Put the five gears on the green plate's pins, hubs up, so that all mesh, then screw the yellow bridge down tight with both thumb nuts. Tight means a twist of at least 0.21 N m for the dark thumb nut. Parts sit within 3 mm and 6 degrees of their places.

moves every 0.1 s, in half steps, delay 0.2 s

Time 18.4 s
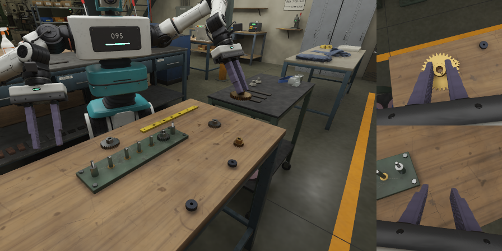C528 R402583376519585451407500463045e320552421 L553560440539582459428500431023e532483540

L516496548500502500500
L516498554500504500500
L512500557500504500500
L508504557501506498500
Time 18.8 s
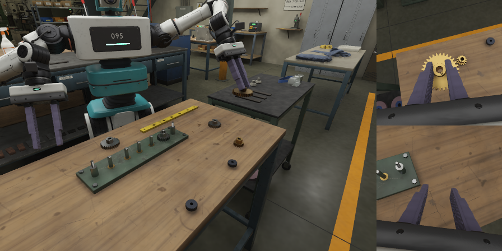C528 R402583376520585451407500463045e320552421 L557559451539582458426500432023e535490553

L500508554501508498500
L491512551500510500500
L484516546500512500500
L478518536500514500500
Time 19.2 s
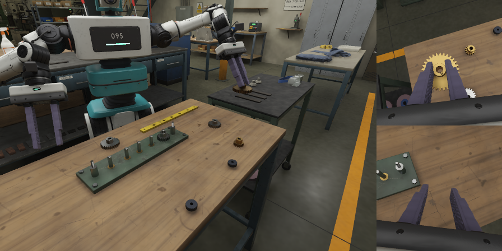C528 R402583376520585451407500463045e320552421 L558561461537582456423500436023e535504568

L473516527500516500500
L468516520500518500500
L462516515500520500500e488596505
L454516511500522500500e484596501
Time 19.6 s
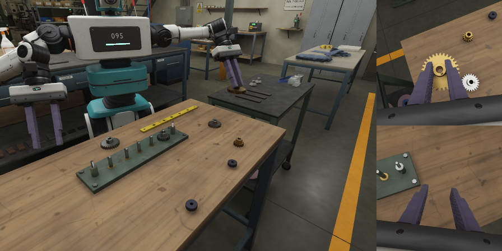C528 R402583376520585451407500463045e320552421 L552565469531582452416500446023e534527576

L432518502500532500500e481592493
L388520487500554500500e485568490
L377512478500558500500e495538484
L407502481500542500500e503524477
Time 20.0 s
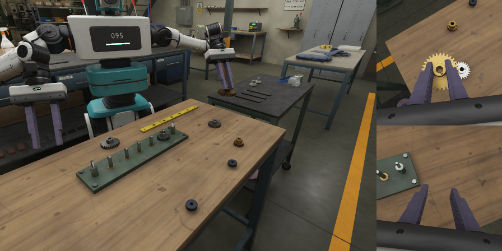C528 R402583376519585451407500463045e320552421 L539570470519582446406500466023e531546575

L438494485499528502500e504520473
L457494488499522502500e503520475
L467494490500516500500e504514478
L476494495500512500500e503512481
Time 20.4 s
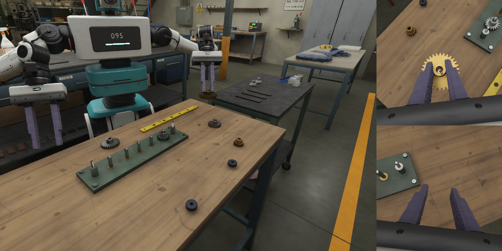C528 R402583376519585451407500463045e320552421 L519570466501582443400500499023e531551569

L484494497499508502500e500510487
L492496498
hold
hold
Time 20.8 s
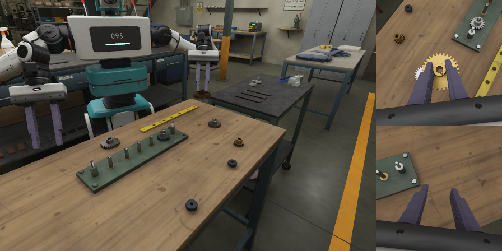C528 R402583376519585451407500463045e320552421 L515570465497582443400500505023e532553566

L486502484
L472506466
L459510453
L448514443
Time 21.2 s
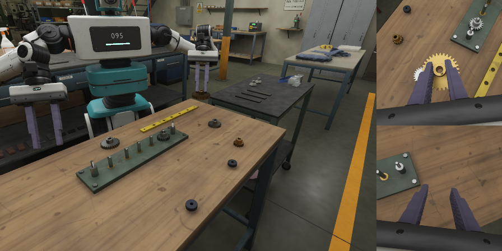C528 R402582376519585451407500463045e320552421 L513571462497582443400500505023e533552562

L440516432e492550394
L435518428e480552386
L432518424
L432518424
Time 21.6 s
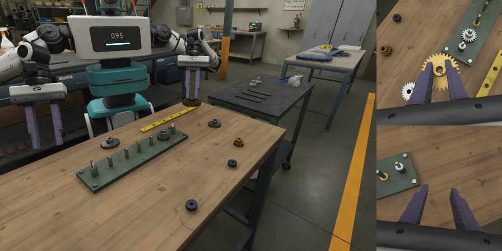C528 R402582376519585451407500463045e320552421 L501575449497582443400500504023e532562539

L432518426
L432520426
L433520427
L437518429
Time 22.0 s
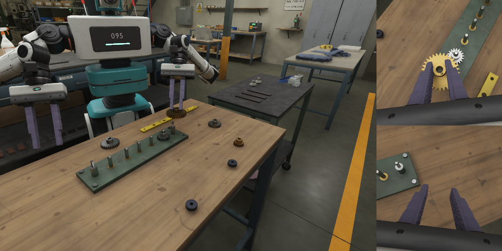C528 R402583376519585451407500463045e320552421 L486580432498582443400500505023e524567517

L445516440
L453512450
L466508461
L476504472
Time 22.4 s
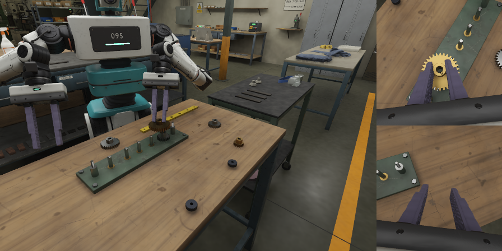C528 R402583376519585451407500463045e320552421 L473584417498582443400500505023e515569502

L488502488
L497498496
hold
hold
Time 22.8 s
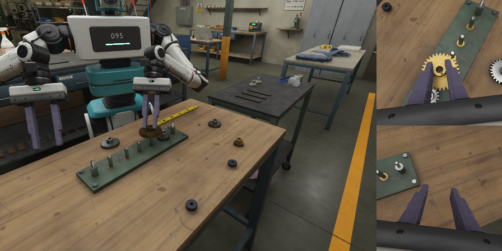C528 R402583376519585451407500463045e320552421 L468586411497582443400500505023e512569499

L499506502500502500500
L498512504
L501514503
L501514503
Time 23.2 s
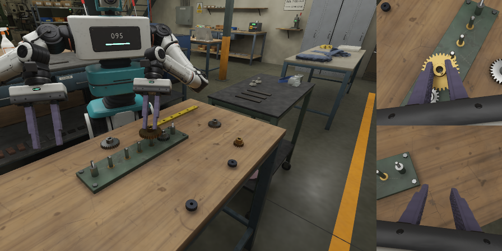C528 R402583376519585451407500463045e320552421 L468588412497582443400500506023e512570500

L499518502
L500520500
L500520500
L499516502
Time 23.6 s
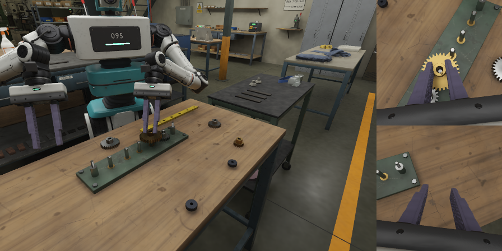C528 R402583376519585451407500463045e320552421 L468592412497582443400500505023e512571502

L499514502
L500514500
L500512500
L499510502e494510508
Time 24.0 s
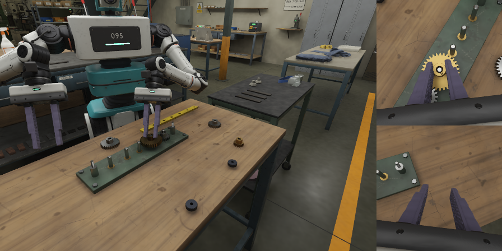C528 R402583376519585451407500463045e320552421 L468596412497582443400500505023e512573504

L499508502
L500504500
L500502500
hold
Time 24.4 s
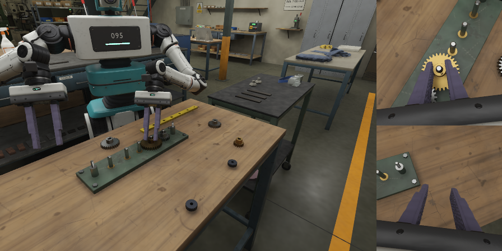C528 R402583376520585451407500463045e320552421 L468598412497582443400500506023e511574505

hold
L500502500500500500521
hold
hold
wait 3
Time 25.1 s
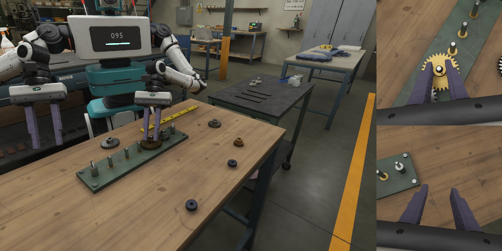C528 R402583376520585451407500463045e320552421 L468599412497582443400500506045e511574505

L500492500
L500476500
L506460501500498500500
L516446503500496500500
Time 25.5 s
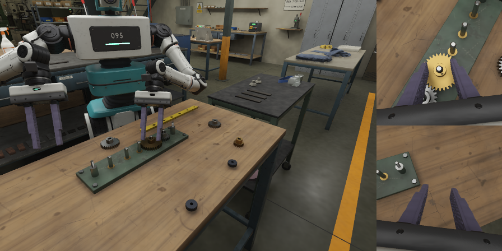C528 R402583376519585451407500463045e320552421 L468596412497582443400500505044e511574504

L538444505500490500500
L567454508500482500500
L590472513500478500500
L600488514500476500500
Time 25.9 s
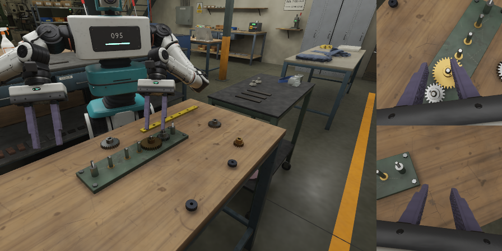C528 R402583376520585451407500463045e320552421 L479584413503582442400500495044e515569503

L605500514500474500500
L605508514501474498500
L604510515501476498500
L606510516500476500500e519498538
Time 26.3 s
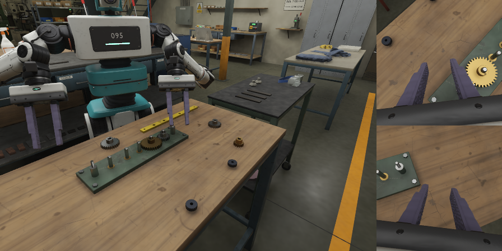C528 R402583376520585451407500463045e320552421 L500584416512582444402500478044e522567511

L606510516500476500500
L604512515501476498500
L602510514501474498500
L599510515500476500500
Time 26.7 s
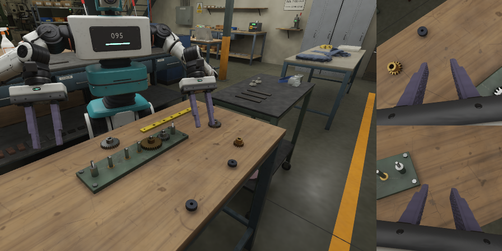C528 R402583376520585451407500463045e320552421 L523587419522582447408500461044e526565519

L591508514498478499500
L579508512501482498500
L563504509500486500500
L546502507498488499500
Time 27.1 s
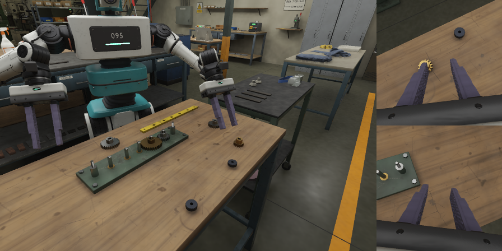C528 R402582376520585451407500463045e320552421 L544589422531582452416500446044e529563523

L529502505499492497500
hold
L502500501500500500500
hold
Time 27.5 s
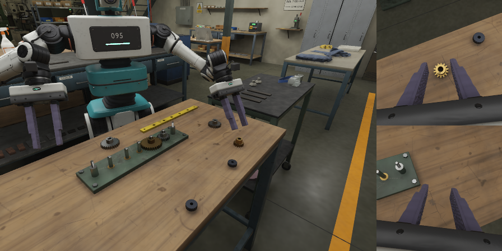C528 R402583376520585451407500463045e320552421 L551589423534582454419500441044e529563524

hold
L503514495
L504528491500498500500
L507536490
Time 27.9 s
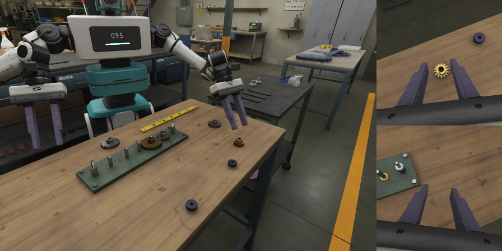C528 R402582376520585451407500463045e320552421 L551590423534582453419500441044e529563524

L504538491500498500500
L503536495
L504530497
L501524498
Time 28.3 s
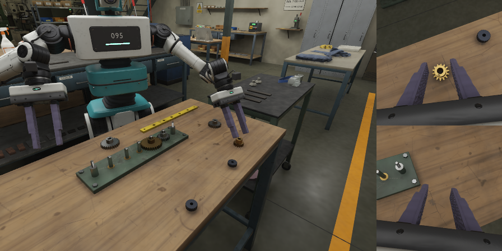C528 R402583376520585451407500463045e320552421 L552598421534582454420500440044e528565524

L500518500
hold
L499502502
hold
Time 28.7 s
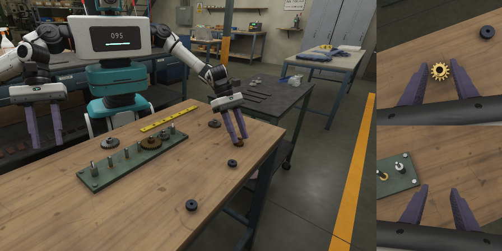C528 R402583376520585451407500463045e320552421 L552602421534582454420500440044e527567524

L500500500500498500500
hold
hold
L500500500500500500460
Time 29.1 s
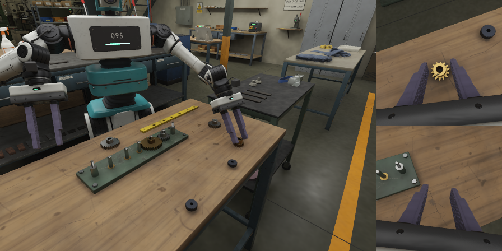C528 R402583376520585451407500463045e320552421 L552602421535582454421500439044e527567524

L500500500500500500460
L500500500500500500460
hold
L500500500500500500460
hold
L500498500
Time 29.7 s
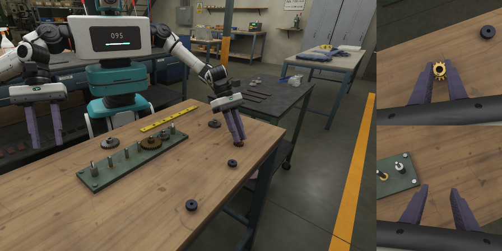C528 R402583376520585451407500463045e320552421 L552602421535582454421500439023e527567524

L500484500
L496468498500502500500
L485454495500506500500
L468448493500510500500
L442456487500514500500e495498482
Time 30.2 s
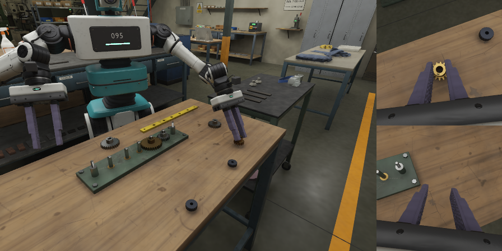C528 R402583376519585451407500463045e320552421 L551598421534582454420500440023e528565523

L418468480500520500500
L404482477500522500500
L400490477500522500500
L400496477500522500500
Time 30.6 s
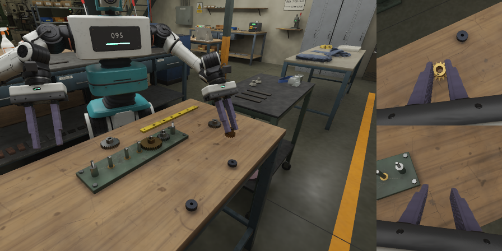C528 R402583376519585451407500463045e320552421 L537589417528582450413500451023e526565518

L398496477500522500500
L398494477499522502500
L400494477499524502500
L399496479500524500500
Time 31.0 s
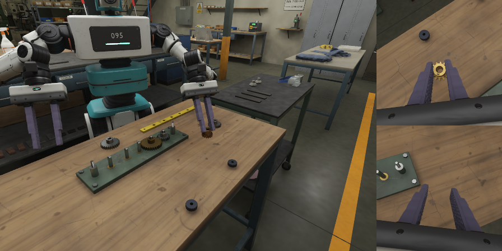C528 R402583376519585451407500463045e320552421 L514588412520582446406501466023e522567511

L399494479500522500500
L399494479500522500500e466508456
L399494479499522502500
L401496478499522502500
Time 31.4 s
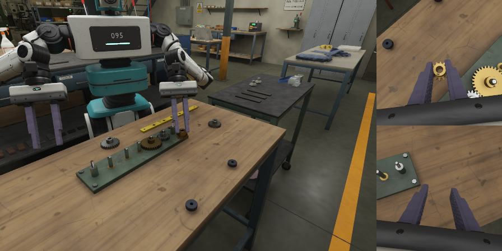C528 R402583376519585451407500463045e320552421 L491587408510582443401501483023e515568502

L407494481500522500500
L418494484500518500500
L431496486499516502500
L448498488499512502500
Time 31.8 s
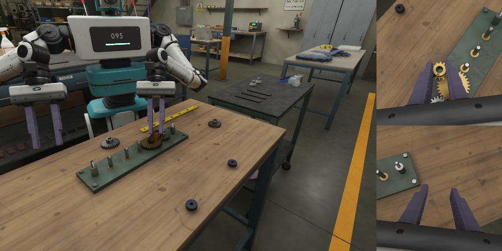C528 R402583376519585451407500463045e320552421 L470586403500582443400500500023e508568494

L464498491500508500500
L479498497
hold
hold
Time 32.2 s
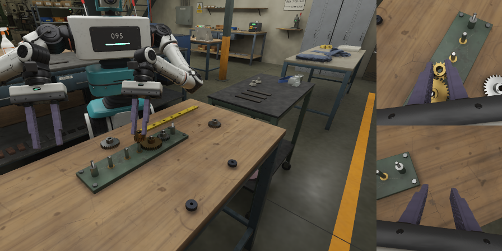C528 R402583376519585451407500463045e320552421 L459586401496582443400500508023e504567490

hold
L502506501
L502514501
L500518500
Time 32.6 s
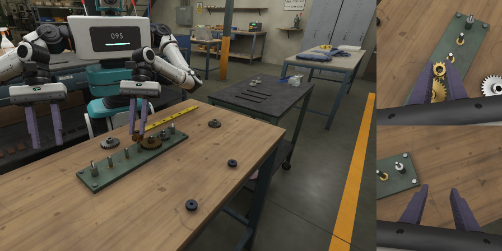C528 R402583376520585451407500463045e320552421 L459586401496582443400500508023e504567490

L500518500
L502518501
L502520501
L500522500
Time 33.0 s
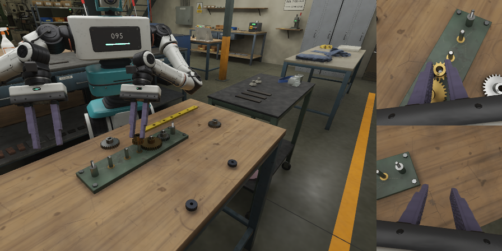C528 R402583376520585451407500463045e320552421 L459591401496582443400500508023e504569492

L500522500
L500518500
L500514500
L500512500
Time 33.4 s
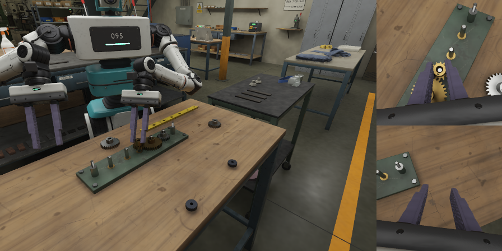C528 R402583376519585451407500463045e320552421 L459595401496582443400500508023e504571494

L500512500
L500512500
L500508500e495508506
hold
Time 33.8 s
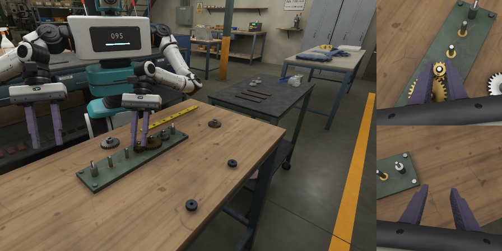C528 R402583376520585451407500463045e320552421 L459598401496582443400500508023e504572495

L500502500
hold
hold
L500504500500500500521
hold
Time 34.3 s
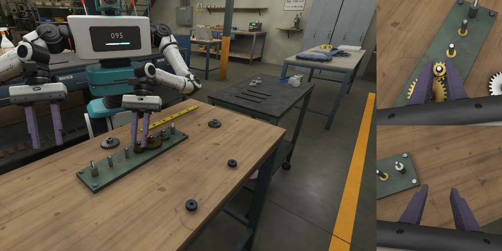C528 R402582376520585451407500463045e320552421 L459598401495582443400500508023e504573495

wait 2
L500502500
hold
R506502510500498500500 L500490500
R518506527502494501500 L500476500
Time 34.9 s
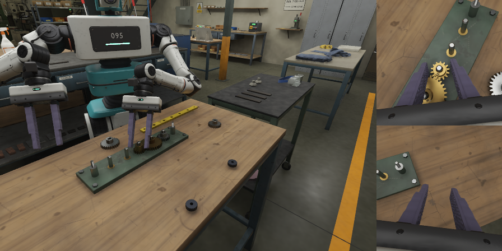C528 R402583376519585451407500463045e320552421 L459599401496582443400500508044e504573495

R530510544504490502500 L506462505500498500500
R541510558504488502500 L519454516500494500500
R548514570504486502500 L537458529500486500500e530480506
R555516578504484502500 L558470546500480500500e548478524
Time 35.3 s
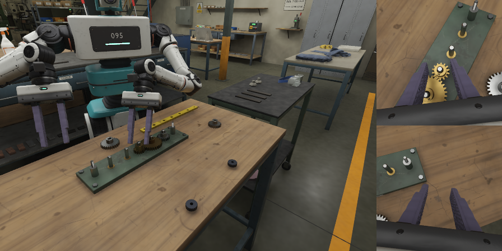C528 R407584383521586454409500458045e324555420 L460593402496582443400500506044e505570494

R558516582504482502500e552512481 L572484558500478500500e560476541
R558516582505482503500e550486471 L577496565502478501500e563480553
R552516577505484503500e551478469 L576502567502476501500e551490560
R543514566504488502500e551488478 L579504566502476501500
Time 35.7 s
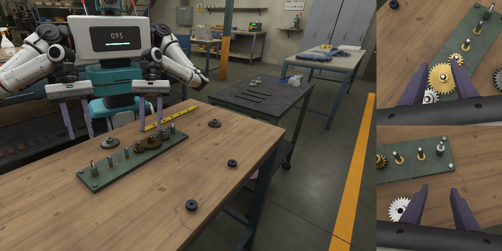C528 R419588401526587459415500447045e336557415 L474587413505581442400500491044e518566503

R534510553504490502500e542490483 L579506566503476499500
R525508539504490502500e530490488 L578504567501476498500
R515506523 L578504567500476500500
R508502511 L578504567502474501500
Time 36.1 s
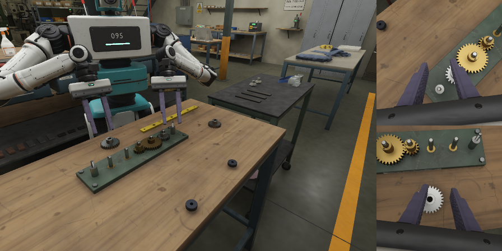C528 R429590414527589463421499439045e345554411 L491588428515582444404500473044e526565519

L579504566503474499500
L577504565501476498500
L576504567501476498500
L575504566500476500500
